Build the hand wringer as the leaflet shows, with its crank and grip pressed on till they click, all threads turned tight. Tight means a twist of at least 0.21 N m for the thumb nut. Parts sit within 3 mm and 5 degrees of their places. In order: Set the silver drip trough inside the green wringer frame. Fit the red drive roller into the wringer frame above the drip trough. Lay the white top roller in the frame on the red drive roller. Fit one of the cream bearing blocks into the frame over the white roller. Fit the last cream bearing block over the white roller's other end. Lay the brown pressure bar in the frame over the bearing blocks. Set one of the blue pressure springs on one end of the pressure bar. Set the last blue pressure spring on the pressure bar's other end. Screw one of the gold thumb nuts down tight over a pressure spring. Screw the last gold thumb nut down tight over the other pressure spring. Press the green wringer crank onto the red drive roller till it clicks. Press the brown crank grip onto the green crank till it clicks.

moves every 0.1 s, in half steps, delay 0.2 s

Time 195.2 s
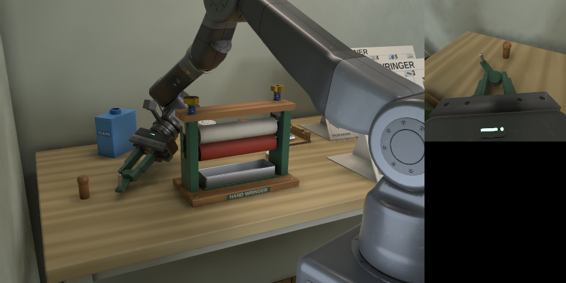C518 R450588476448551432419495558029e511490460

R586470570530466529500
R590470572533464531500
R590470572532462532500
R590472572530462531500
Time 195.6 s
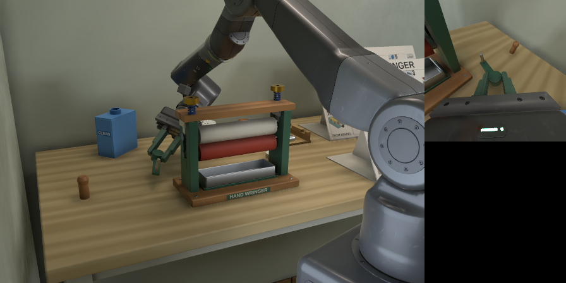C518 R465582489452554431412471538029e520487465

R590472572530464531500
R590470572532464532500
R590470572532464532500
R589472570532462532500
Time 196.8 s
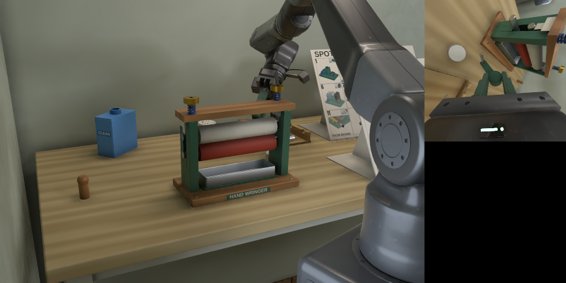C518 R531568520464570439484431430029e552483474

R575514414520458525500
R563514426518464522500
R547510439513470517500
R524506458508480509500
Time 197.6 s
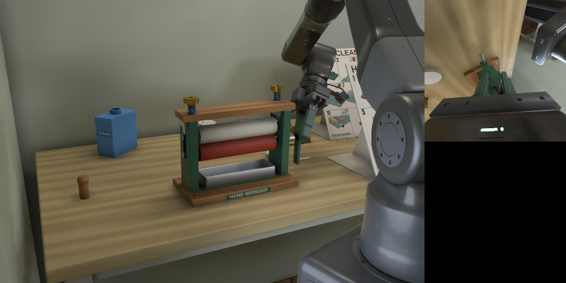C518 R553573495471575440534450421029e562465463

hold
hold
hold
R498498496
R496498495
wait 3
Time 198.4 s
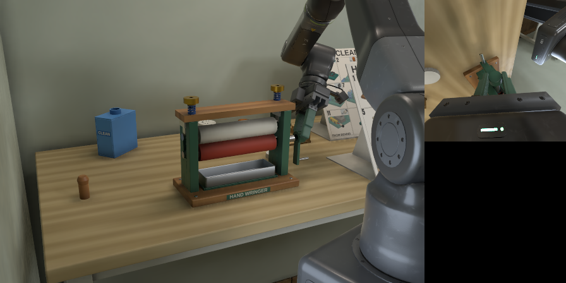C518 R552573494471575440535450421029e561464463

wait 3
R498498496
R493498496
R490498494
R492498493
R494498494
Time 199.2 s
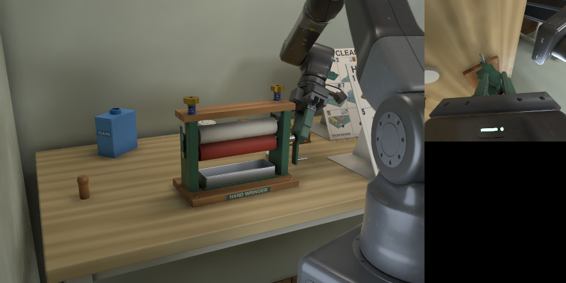C518 R551573494471575440535450421029e561464462

R494498494
hold
hold
R501498498
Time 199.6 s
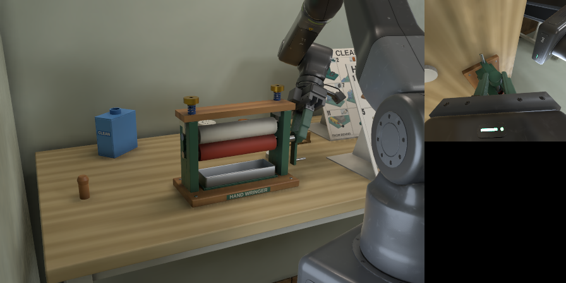C518 R550573494472575440534450421029e560464462

R504498500
R506498501
hold
hold
hold
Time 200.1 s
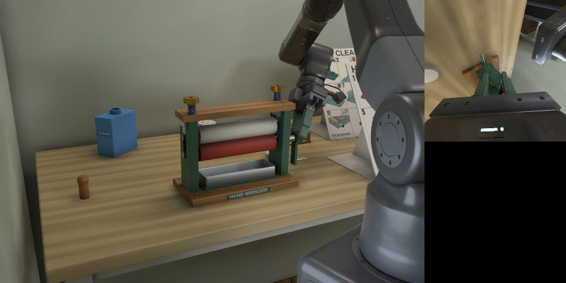C518 R551573494471575440535450421029e561464462

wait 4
R500500496
R496500495
R494498494
R494498494
R494498494
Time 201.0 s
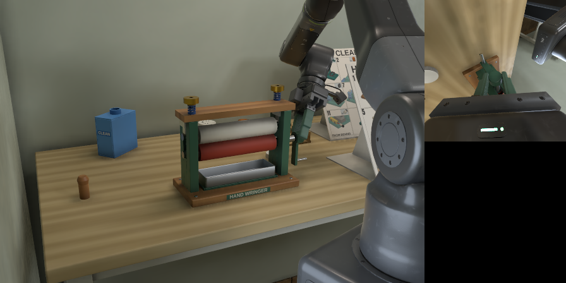C518 R551573494471575440535450421029e560464462

hold
hold
R501498498499502502500
R504498500
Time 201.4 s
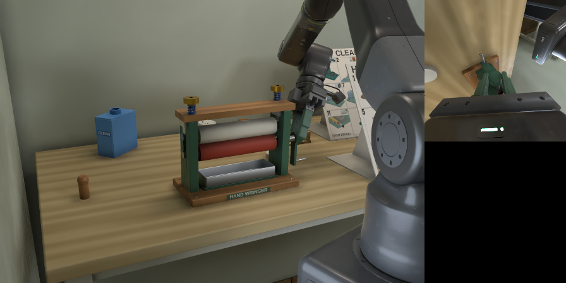C518 R550573494472575440535450421029e560464462

R506498501
hold
hold
hold
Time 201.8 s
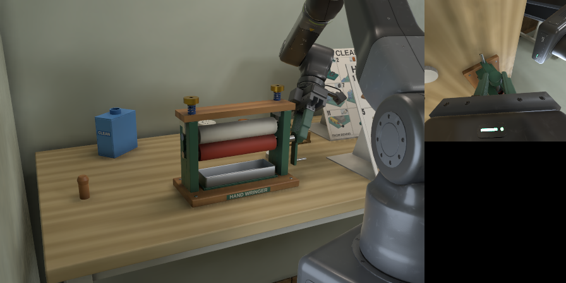C518 R551573494471574440534449421029e561464463

hold
hold
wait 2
R498500499503500499500
R495500497
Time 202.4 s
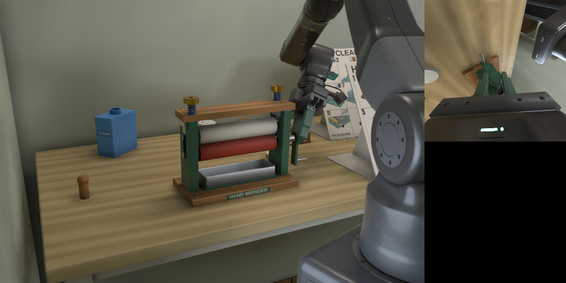C518 R551573494471574440534449421029e561464463

R492498493
R492498493
R492498493
hold
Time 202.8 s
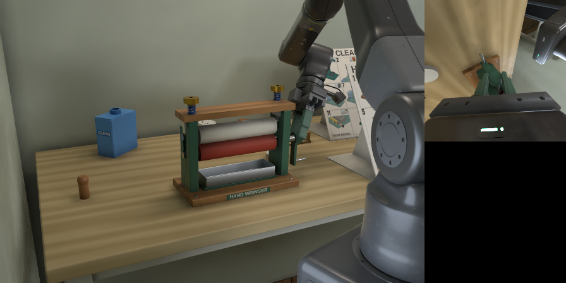C518 R550574494471575441534450420029e560464462

hold
hold
R501498498
R504498500
R507498500
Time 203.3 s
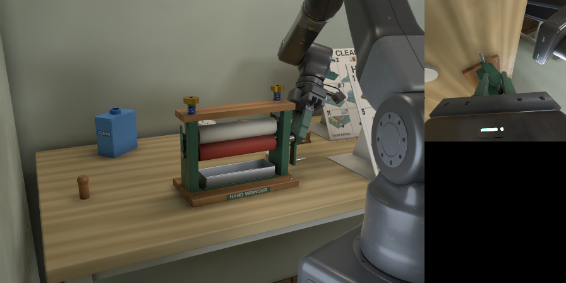C518 R550573494471575441534450420029e560464462

hold
hold
hold
hold
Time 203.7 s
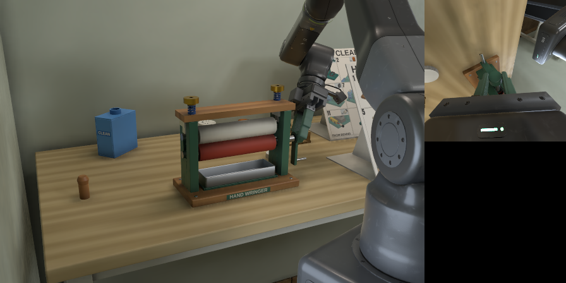C518 R551573494471575441534450420029e561464462

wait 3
R500500496
R497500494
R494498494
R492498493
R494498494
R496498495
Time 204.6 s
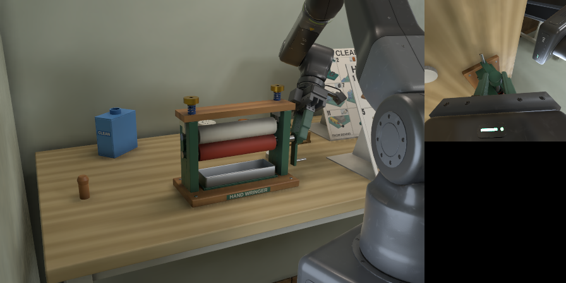C518 R550574493471575441534450420029e560464462

hold
hold
hold
R490498494
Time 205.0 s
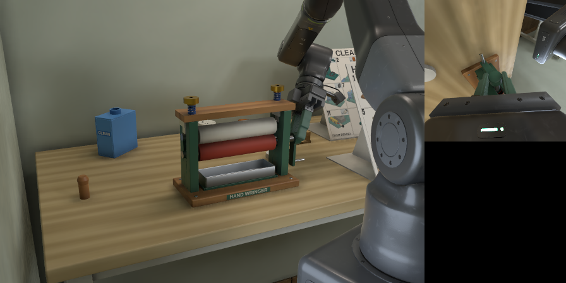C518 R550574493471575441534450420029e560463462

R480498491
R478498490
R483498490
R484498491
R481498489
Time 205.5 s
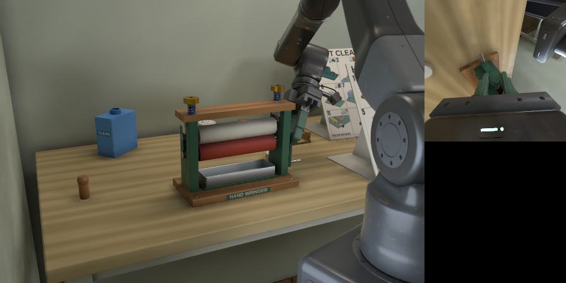C518 R547574492471575441534450420029e558463461

hold
hold
R492498493
R499498497
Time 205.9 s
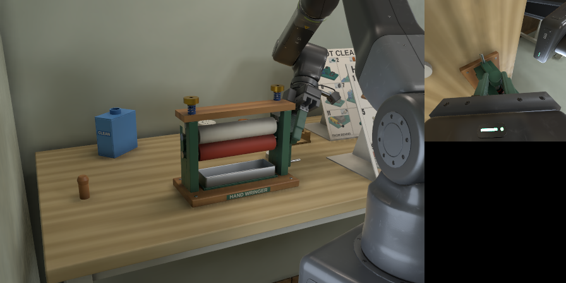C518 R547574492472576441534450420029e558462460

R503498499
hold
R501498498499500502500
hold
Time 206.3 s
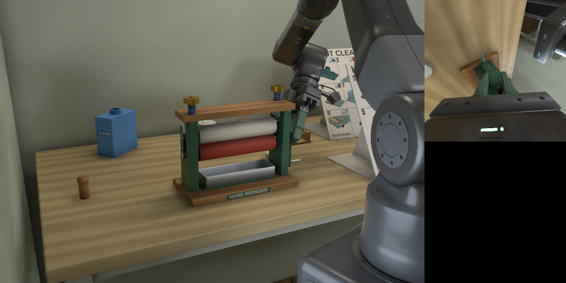C518 R547574492472576441534450420029e558463461

hold
hold
R501500498500500500513
hold
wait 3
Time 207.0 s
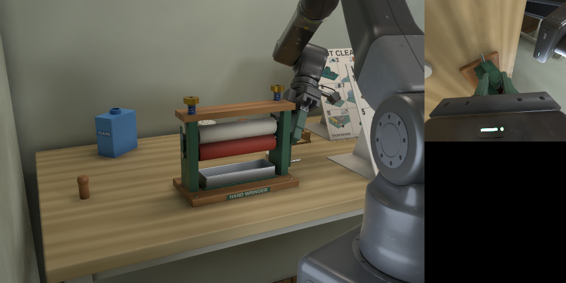C518 R547573492472575441534450420029e558463461

hold
hold
hold
R505478515503498499500
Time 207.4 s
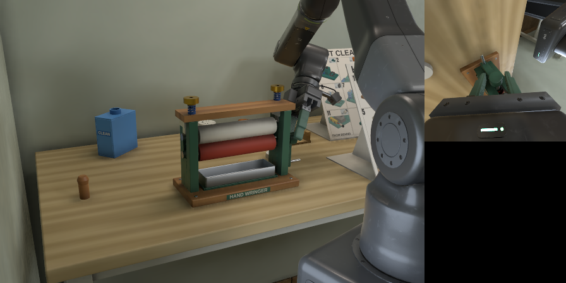C518 R547574492472575441534450420042e558463461

R510460536506494494506
R499462546513484482500
R482474547521476471500
R468478548529470466500
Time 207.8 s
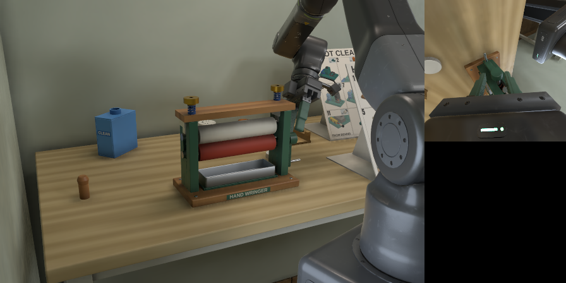C518 R548569497476578442535451420042e558462460

R459476550532468468500
R448470553536468470500
R441464554539468469500
R434460547540470470500
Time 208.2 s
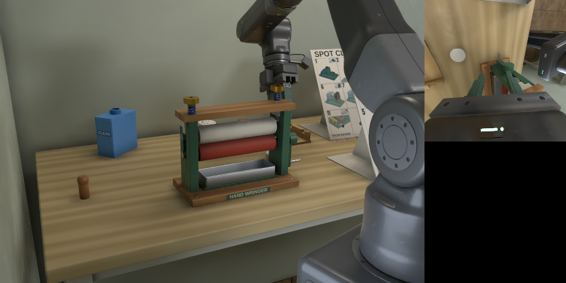C518 R542564507504589455541458419048e547461456

R429462542539472472500
R428464537539472472500
R427468530540472470500
R424470521542474471500
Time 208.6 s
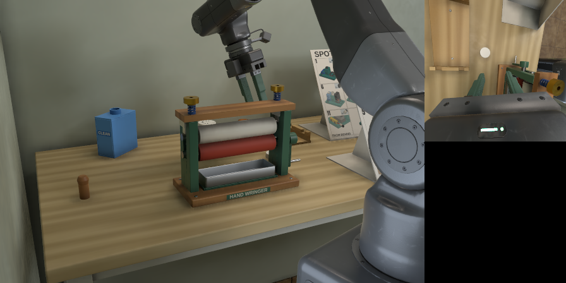C518 R528556518532594486551471419048e534459448

R420474514542474471500
R418480506543474474500
R413486498542472476500
R404488486540468482500
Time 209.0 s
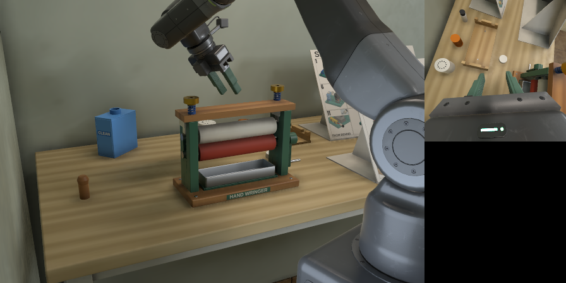C518 R509550524553581527563484424048e522459440

R393492473537464487500
R391496460535462492500
R393502453530460496500
R397508446527460497500
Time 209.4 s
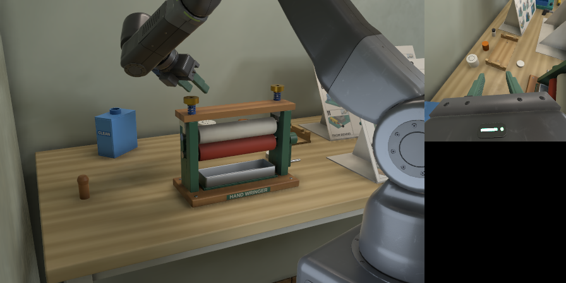C518 R487548520551561561579495439048e511461432

R399512439524460498500
R403518432520460498500
R410522428515458497500
R419528421513458498500
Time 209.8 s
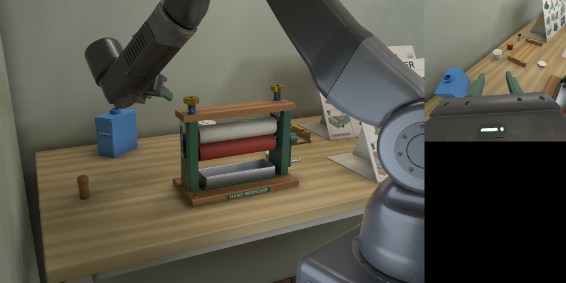C518 R466549510533547582592502461048e503462423

R425532413510460499500
R436538408505460499500
R446544405504462498500
R458546400499462497500
